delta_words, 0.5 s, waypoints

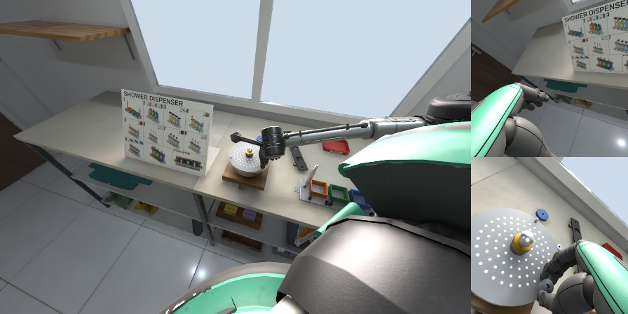R 114 446 394, 0 100 0, 32 0 95, 13, tips 16 33 124, 24 60 125, 6 62 126, -10 40 58, -21 40 53. L -361 165 127, 0 100 0, 53 0 -85, 96, tips 15 12 123, 21 -106 124, 4 -106 125, -13 -107 122, -28 -104 102. Base. Head -32 45. Camera 556, 1 72 69, 100 -2 0

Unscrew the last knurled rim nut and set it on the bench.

R up 1 near 2 ccw 57 close 13t501520493i499491497m499489495r500503497l500501498 L right 0 B500500500
